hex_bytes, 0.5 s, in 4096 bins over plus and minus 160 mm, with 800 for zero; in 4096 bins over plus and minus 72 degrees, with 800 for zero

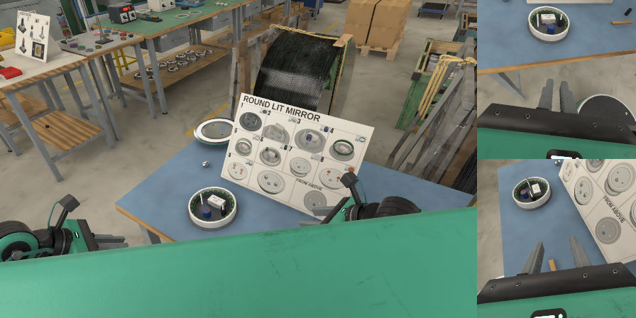R 168 561 446, -56 63 54, 69 -1 72, 45. L -290 563 381, 59 67 45, 60 0 -80, 13. Base. Camera 686, -1 63 77, 100 2 0

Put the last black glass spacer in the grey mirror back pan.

3759CE5AF7707F987696C803803801800800800E2C800800800
